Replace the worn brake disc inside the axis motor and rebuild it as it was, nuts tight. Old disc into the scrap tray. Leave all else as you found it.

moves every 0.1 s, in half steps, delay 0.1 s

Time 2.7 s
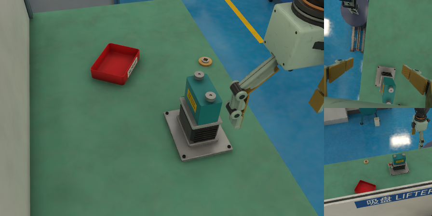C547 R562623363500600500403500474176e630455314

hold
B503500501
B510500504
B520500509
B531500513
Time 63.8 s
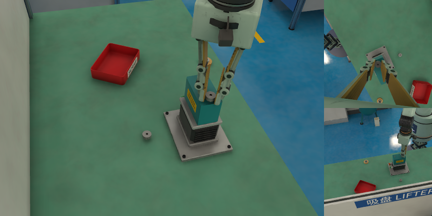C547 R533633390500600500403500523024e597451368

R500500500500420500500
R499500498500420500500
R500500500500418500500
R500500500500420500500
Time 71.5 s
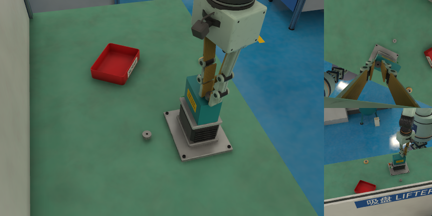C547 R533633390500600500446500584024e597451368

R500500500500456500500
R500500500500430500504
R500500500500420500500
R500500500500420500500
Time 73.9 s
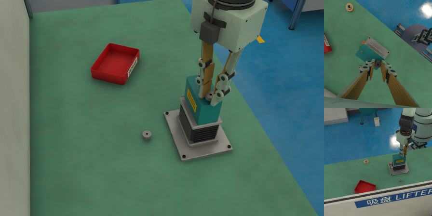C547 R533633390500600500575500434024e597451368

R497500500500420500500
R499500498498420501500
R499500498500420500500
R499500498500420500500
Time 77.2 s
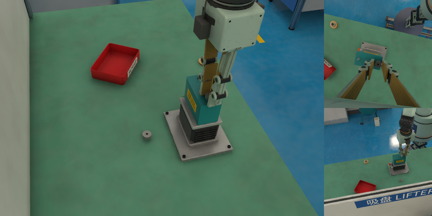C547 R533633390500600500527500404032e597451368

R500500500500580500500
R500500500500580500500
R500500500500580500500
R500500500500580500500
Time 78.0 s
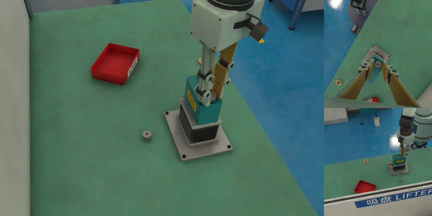C547 R533633390500600500419500441032e597451368

R500500500500580500500
R500500500500580500500
R500500500500580500500
R500500500500580500500
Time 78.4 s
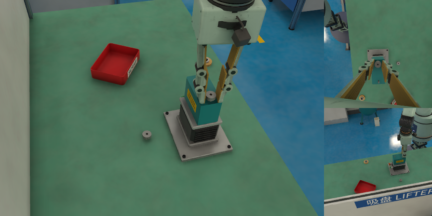C547 R533633390500600500400500498032e597451368

R500500500500580500500
R500500500500580500500
R500500500500580500500
R500500500500578500500
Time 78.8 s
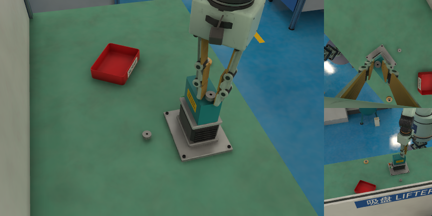C547 R533633390500600500417500556032e597451368

R500500500500556500500
R500500500500524500500
hold
hold
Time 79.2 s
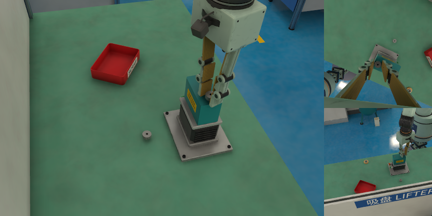C547 R533633390500600500447500585032e597451368

R500500500500498500488
hold
hold
hold
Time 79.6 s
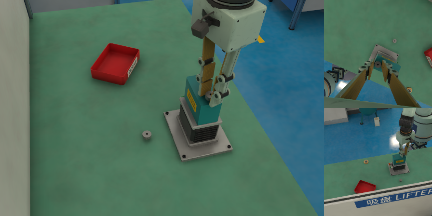C547 R533633390500600500446500584029e597451368

hold
hold
R500500500500490500493
R500500500500460500504
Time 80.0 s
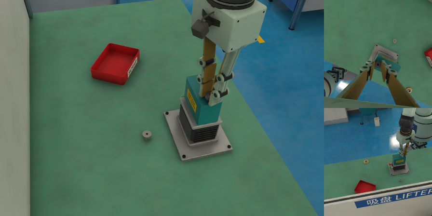C547 R533633390500600500445500584024e597451368

R500500500500432500500
R500500500500422500500
R500500500500420500500
R500500500500420500500
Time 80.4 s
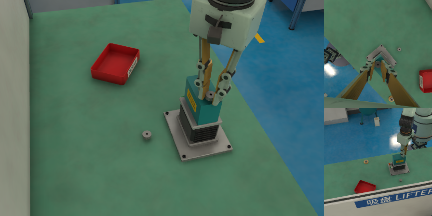C547 R533633390500600500412500547024e597451368

R500500500500420500500
R498500501500420500500
R498500501500418500500
R498500501500418500500
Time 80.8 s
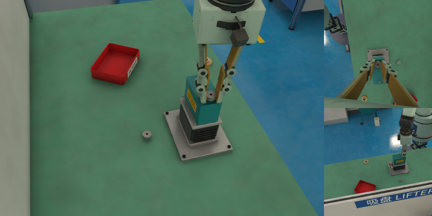C547 R533633390500600500401500488024e597451368

R498500501500420500500
R498500501500420500500
R498500501500420500500
R498500501500420500500
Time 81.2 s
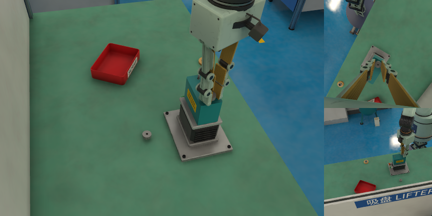C547 R533633390501600500426500433024e597451368

R498500501500420500500
R497500500501420502500
R497500500501420502500
R497500500498420501500
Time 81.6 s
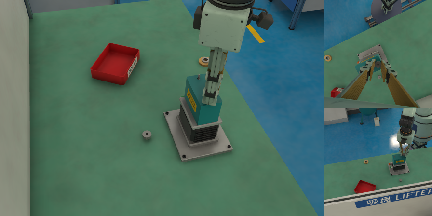C547 R533633390500600500477500403024e597451368

R497500500500420500500
R497500500500418500500
R497500500500418500500
R497500500500420500500
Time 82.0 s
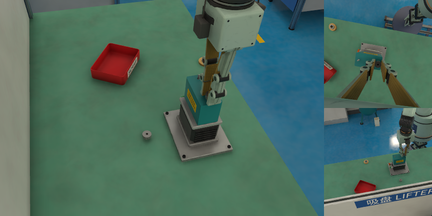C547 R533633390501600500538500407024e597451368

R499500498501420502500
R499500498500420503500
R500500500498420501500
R500500500500420500500
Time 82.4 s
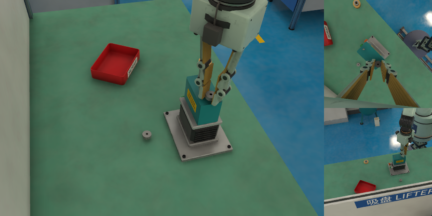C547 R533633390500600500584500446024e597451368

R498500501502420499500
R498500501502420499500
R498500501500420500500
R500500500498420501500
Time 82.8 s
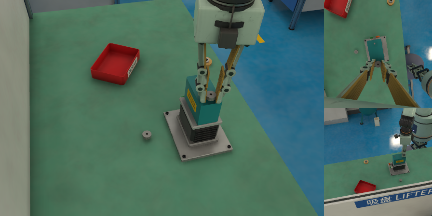C547 R533633390500600500600500503024e597451368

R498500501500420500500
R498500501500420500500
R498500501501420502500
R498500501500420500500
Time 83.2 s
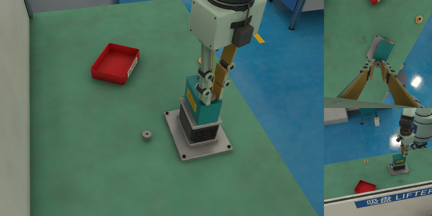C547 R533632390500600500580500560024e597451368

R497500500500434500510
R497500500500466500508
hold
hold
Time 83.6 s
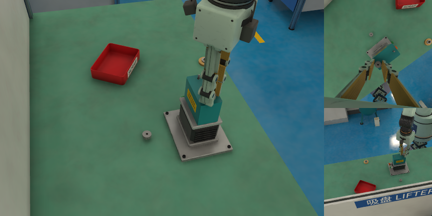C547 R533632390500600500552500586034e597451368

R503500500500516500500
R503500500500548500500
R500500500500572500500
R500500500501580502500
